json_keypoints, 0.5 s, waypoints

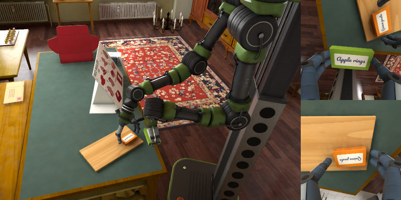R 495 191 38, -11 6 -99, -51 -86 0, 94, tips 0 -56 145, 12 55 146, -12 55 147. L 367 238 130, -11 -6 -99, 47 -88 0, 93, tips 0 56 146, 12 -55 147, -12 -54 147. Base. Camera 252 1016 942, 13 -78 -61, -98 -21 6
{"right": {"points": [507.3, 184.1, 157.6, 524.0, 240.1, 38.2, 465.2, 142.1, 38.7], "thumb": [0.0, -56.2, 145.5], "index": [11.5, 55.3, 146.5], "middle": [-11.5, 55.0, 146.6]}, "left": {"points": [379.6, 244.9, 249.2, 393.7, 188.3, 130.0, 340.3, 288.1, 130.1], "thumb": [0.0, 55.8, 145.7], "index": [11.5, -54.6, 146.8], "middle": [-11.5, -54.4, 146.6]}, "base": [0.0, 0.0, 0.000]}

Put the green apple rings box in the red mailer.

{"right": {"points": [507.2, 183.4, 151.1, 521.8, 235.5, 31.8, 467.6, 145.5, 32.1], "thumb": [0.0, -51.2, 145.4], "index": [11.5, 50.3, 146.5], "middle": [-11.5, 50.0, 146.6]}, "left": {"points": [379.5, 244.8, 249.3, 390.1, 194.8, 130.1, 343.7, 281.6, 130.2], "thumb": [0.0, 45.8, 146.4], "index": [11.5, -46.9, 147.7], "middle": [-11.5, -44.3, 147.4]}, "base": [0.1, 0.2, 0.000]}
